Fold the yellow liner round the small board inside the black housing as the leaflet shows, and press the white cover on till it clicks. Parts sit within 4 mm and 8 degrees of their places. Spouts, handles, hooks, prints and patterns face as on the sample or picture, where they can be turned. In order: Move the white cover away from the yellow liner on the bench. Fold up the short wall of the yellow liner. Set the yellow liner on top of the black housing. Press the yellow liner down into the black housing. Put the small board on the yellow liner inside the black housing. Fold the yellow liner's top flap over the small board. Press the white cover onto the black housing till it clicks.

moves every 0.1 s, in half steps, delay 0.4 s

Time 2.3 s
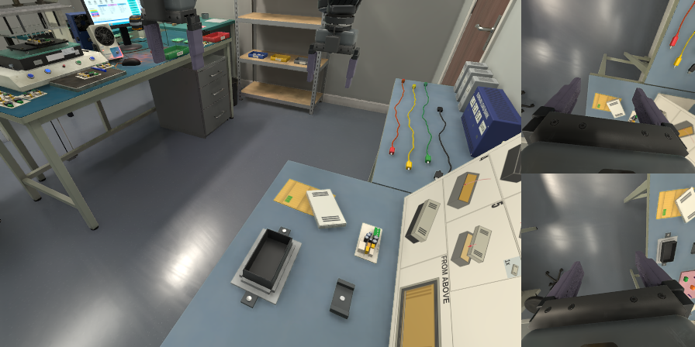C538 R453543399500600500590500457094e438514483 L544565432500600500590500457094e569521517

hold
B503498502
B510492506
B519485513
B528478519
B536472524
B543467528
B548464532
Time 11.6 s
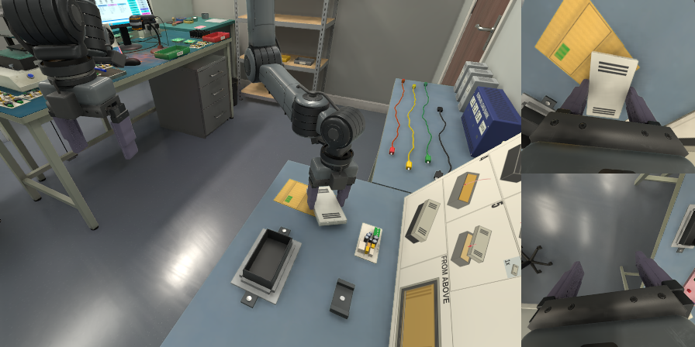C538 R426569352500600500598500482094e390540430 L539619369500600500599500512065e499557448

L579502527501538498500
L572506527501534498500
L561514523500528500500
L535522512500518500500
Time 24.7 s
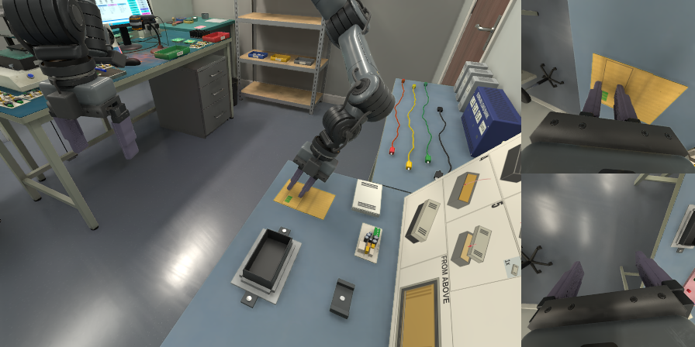C538 R426569352500600500598500482094e390540430 L522621383461592499582534455025e555533452

L491494506501502471500
L490498505501502468500
L491498504501502468500e497500475
L491498504501504471500e502492466
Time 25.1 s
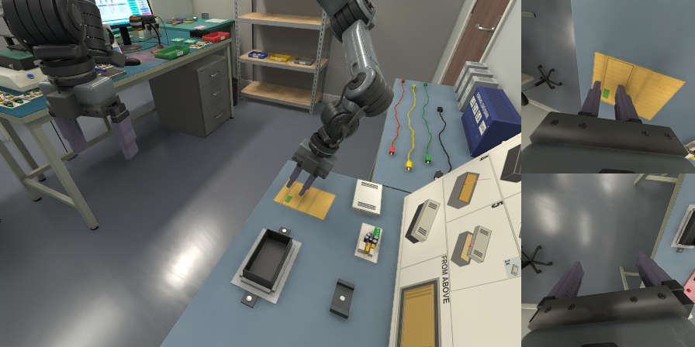C538 R426569352500600500598500482094e390540430 L521619383466594499583530454035e558529451

L495498504501502475500e503490464
hold
L499500502500500496500
L500500500
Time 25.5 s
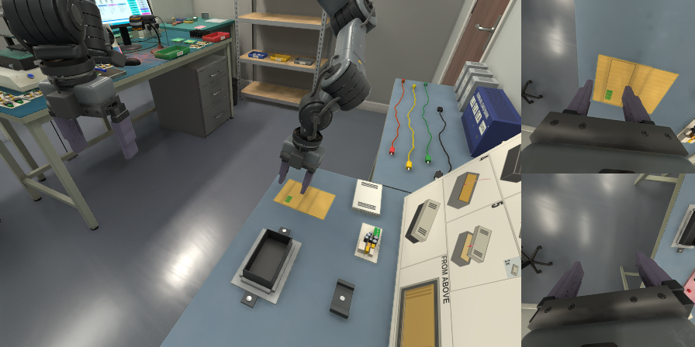C538 R426569352500600500598500482094e390540430 L519618384488599500587510452054e558529448

hold
hold
hold
hold
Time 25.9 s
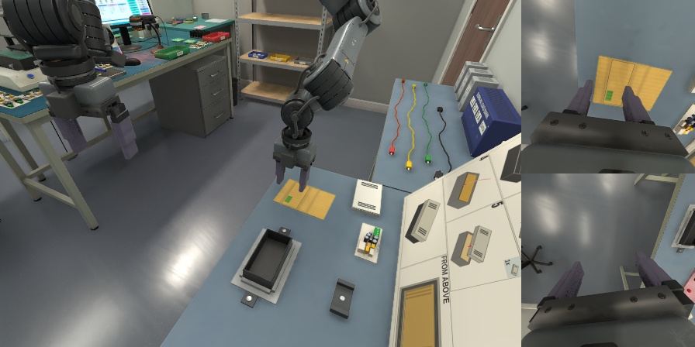C538 R426569352500600500598500482094e390540430 L519617385500600500588500452054e558528444

hold
L500514500
L499526502498502499500
L497530501
L500526500
L501520498
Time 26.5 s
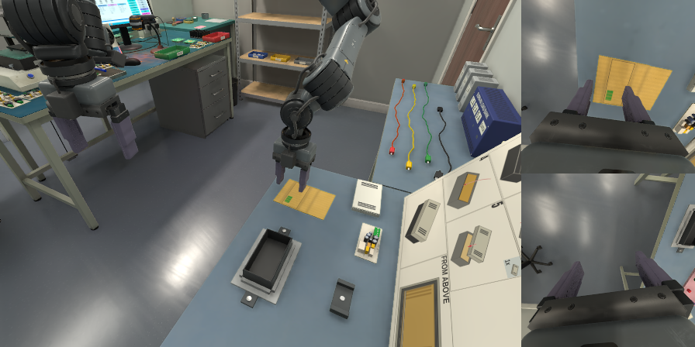C538 R426569352500600500598500482094e390540430 L519617385500600500587500452054e558528444

L500516500
hold
hold
hold
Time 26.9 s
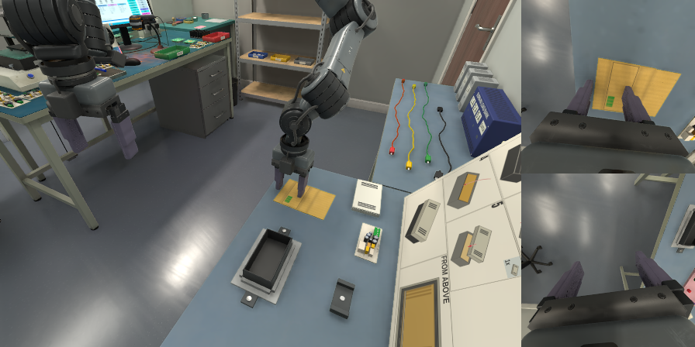C538 R426569352500600500598500482094e390540430 L518623385501600499587499451054e556530444

L497514501502500501497
hold
hold
hold
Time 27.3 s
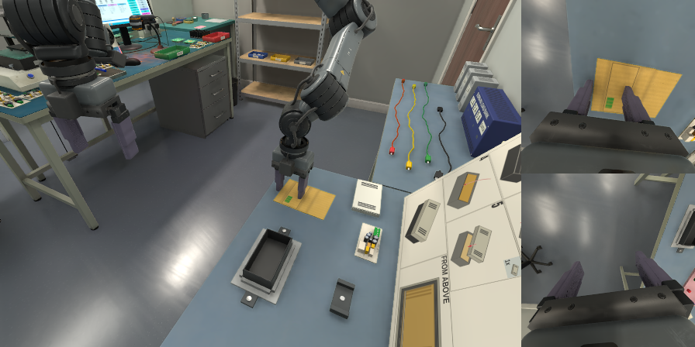C538 R426569352500600500598500482094e390540430 L519624385502600499587498451054e556530444

hold
L497514501501500503497
hold
hold
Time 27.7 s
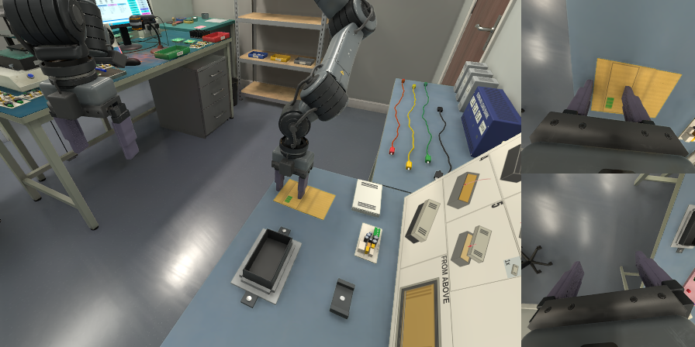C538 R426569352500600500598500482094e390540430 L519624385502600499587498451054e556530444

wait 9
L497516501492500509500
L497516501481500516500
L497516501477500519500
L499516502480500518500
L499516502487500513500
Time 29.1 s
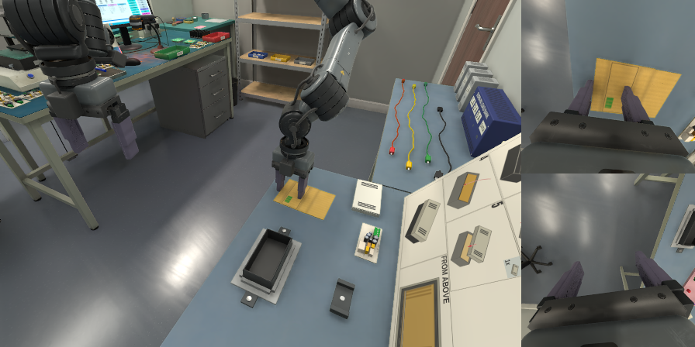C538 R426569352500600500598500482094e390540430 L519624385502600499587498451052e556530444

hold
hold
hold
hold
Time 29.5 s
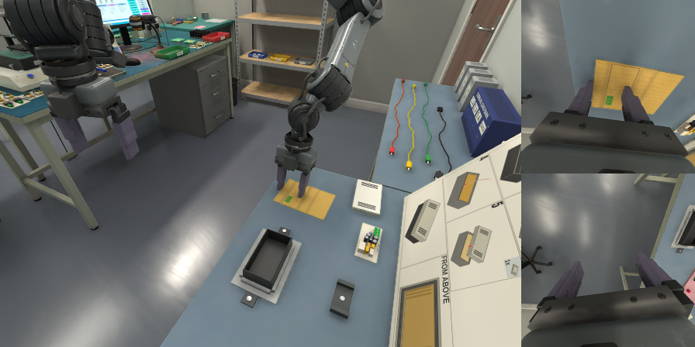C538 R426569352500600500598500482094e390540430 L519623385492598484587499451052e562524454

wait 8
L497518501504500509500
L499516502506500513500
L500516500507500516500
L500514500509500517500
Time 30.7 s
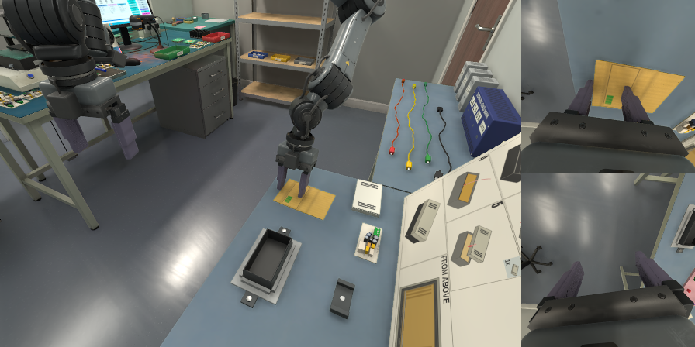C538 R426569352500600500598500482094e390540430 L519623385491598482587499451052e563523455

L500516500506500513500
hold
hold
hold
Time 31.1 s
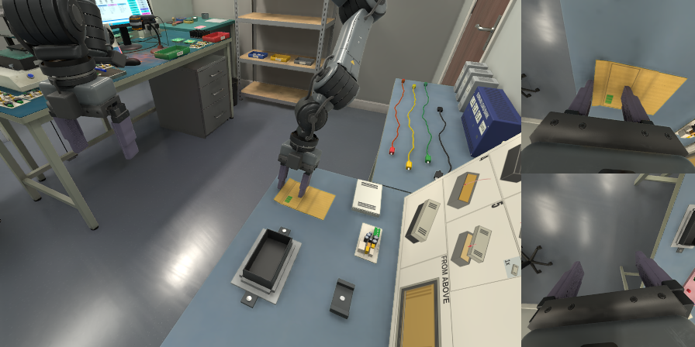C538 R426569352500600500598500482094e390540430 L519622385484598486587507451051e563523454

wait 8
L500518500504500509500
L500516500505500515500
L500516500507500516500
L500516500506500513497
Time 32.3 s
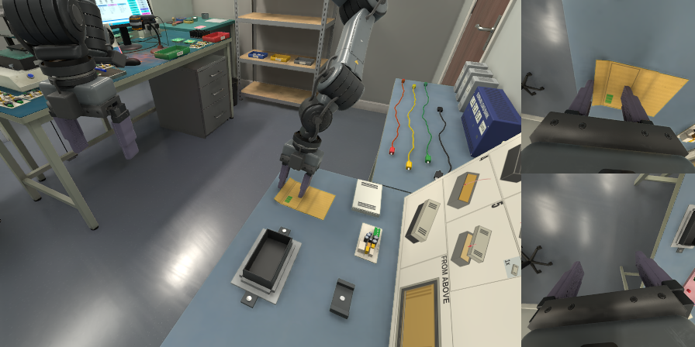C538 R426569352500600500598500482094e390540430 L519622384482597487586510451051e564523453

L500516500504500512500
L500516500504498512500
L500518500505500510500
L500518500504500509497
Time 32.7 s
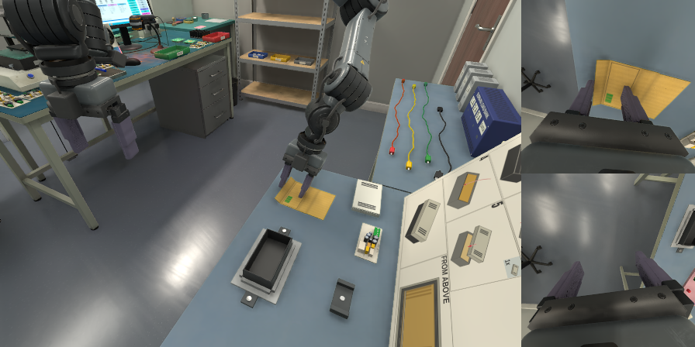C538 R426569352500600500598500482094e390540430 L519622384474596491585518451049e564522452

hold
L497520501501500503497
L496520502
L493518503501500503497
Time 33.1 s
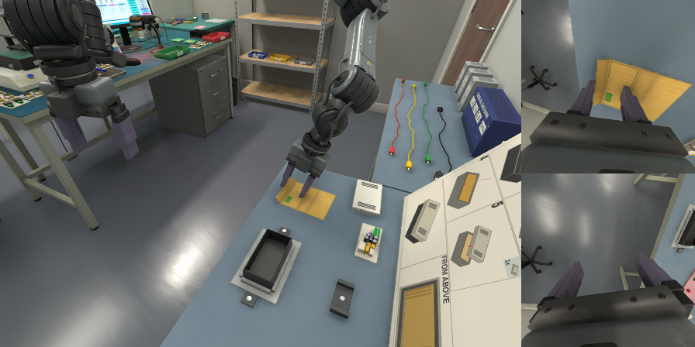C538 R426569352500600500598500482094e390540430 L520621384469595495584525452046e563522450

hold
L492518505500500504497
hold
L490516505501500503497
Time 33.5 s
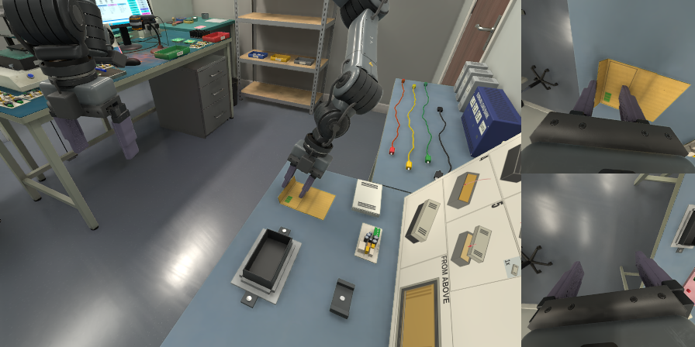C538 R426569352500600500598500482094e390540430 L520621384468595495584526453040e563523450

hold
L486516508501500505497
hold
L486514508501500505497
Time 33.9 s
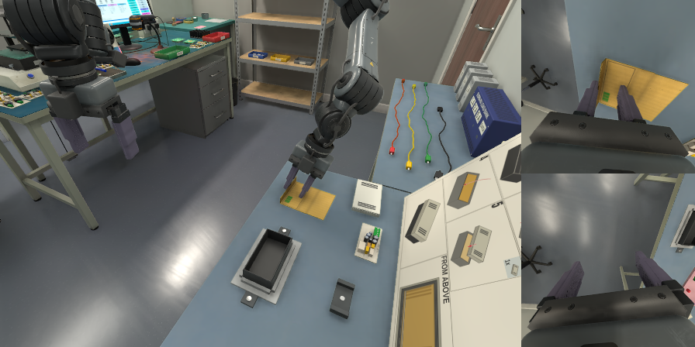C538 R427569352500600500598500482094e390540430 L521621383468595494584525453034e563523450

hold
L485514510501500505497
hold
hold
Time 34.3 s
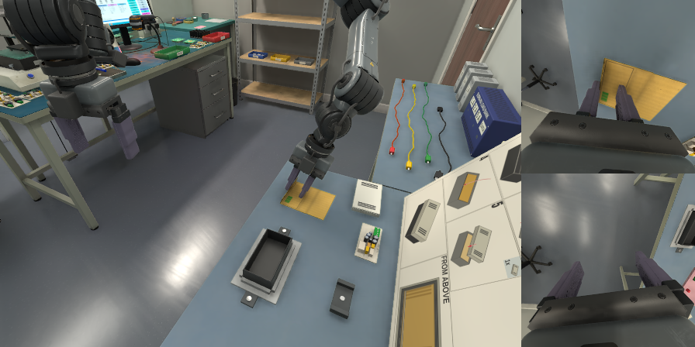C538 R427569352500600500598500482094e390540430 L521622383469595494585525453030e563523450

hold
L485514510505500508500
L485514510505500510500
L485512510506500513500
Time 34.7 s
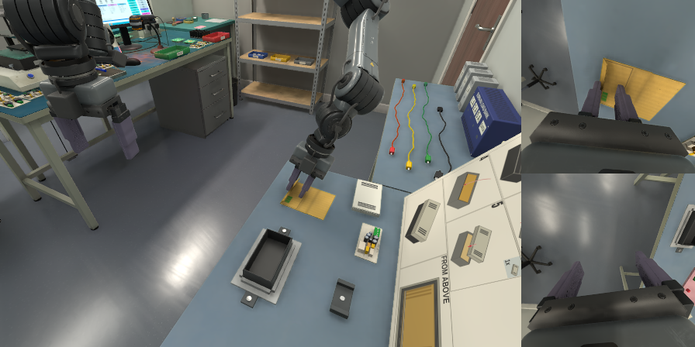C538 R427569352500600500598500482094e390540430 L522622383469595494585525453027e563523450

L485512510506502513500
L486514508505502510500
L486514508505500510500
L486514508505500510500
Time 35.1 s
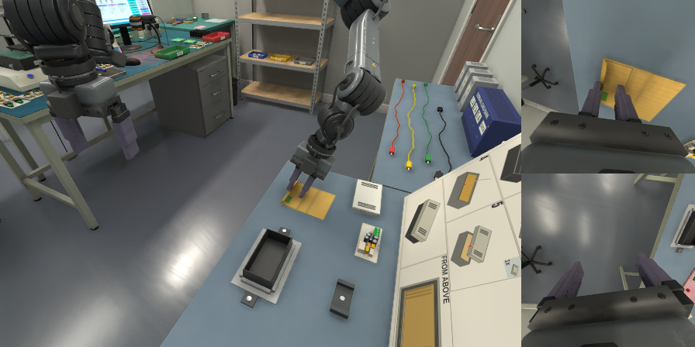C538 R427569352500600500598500482094e390540430 L522621383466594495584528453027e563523449

L489514507505500510500
L490516505503500507500
L492516505501500503500
L495518504499500502500
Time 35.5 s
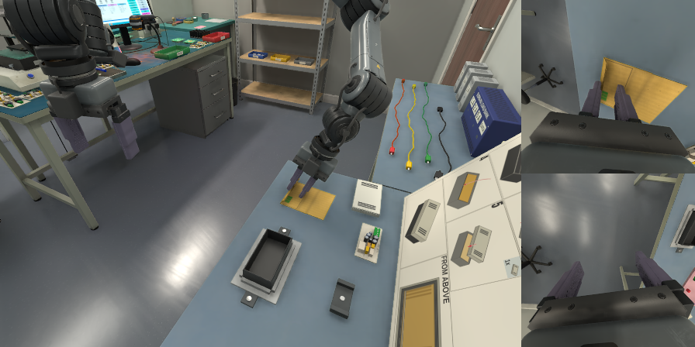C538 R427569352500600500598500482094e390540430 L522621383462592498582533454027e563523448

L496518502497500501500
hold
L496516502500500500500
hold
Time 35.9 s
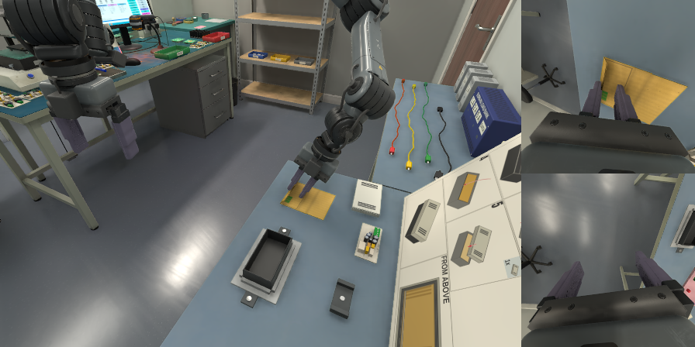C538 R426569352500600500598500482094e389540430 L522621383460592499582535454026e562523447

hold
hold
hold
hold
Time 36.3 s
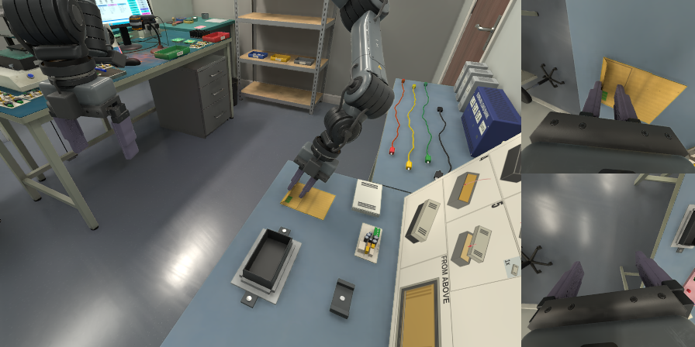C538 R426569352500600500598500482094e390540430 L522621383461592499582534454025e563523447

L496514502509504494500
L493510503515508486500
L490506505515508479500
L487502506511508474500e487504459
L483502509501506471500e498494476
L487502506488502469500e504494500
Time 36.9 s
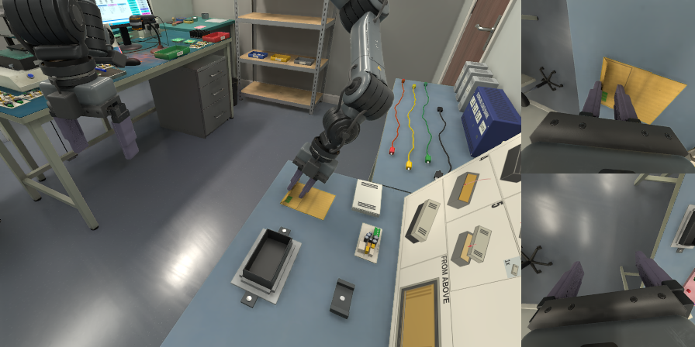C538 R426569352500600500598500482094e390540430 L522621383465594504582533454026e562523445

L490506508484500472500e502500513
L490506508487500476500
L492502502492500486500
hold
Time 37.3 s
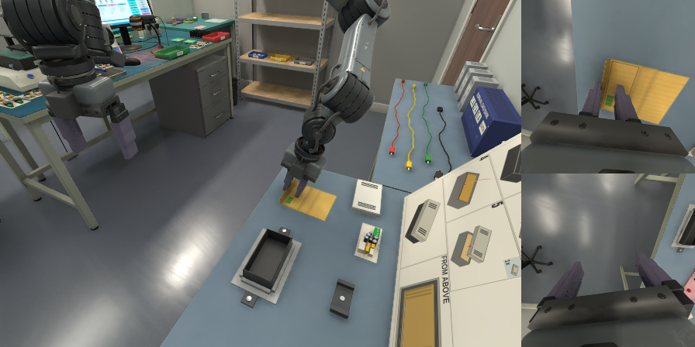C538 R426569352500600500598500482094e389540430 L519622384485599509586517451026e560524437

hold
hold
hold
hold
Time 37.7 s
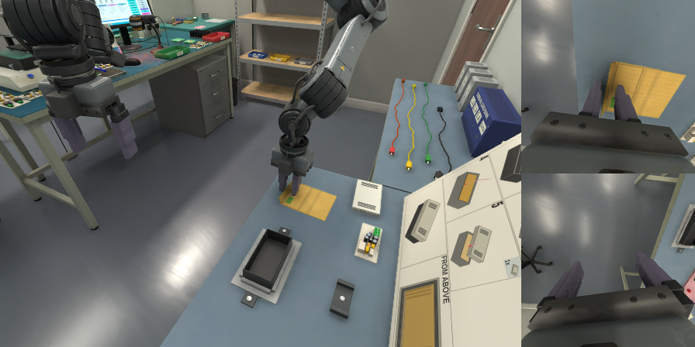C538 R426569352500600500598500482094e390540430 L517622385500600501587501450026e560525439

hold
L500500500500500500474
hold
hold
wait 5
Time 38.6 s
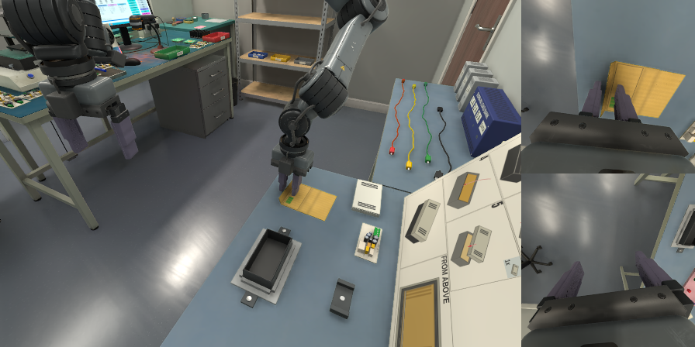C538 R426569352500600500598500482094e390540430 L518622385500600501587501450026e560525439

hold
hold
L500486500498500499500
L500466500498500496500
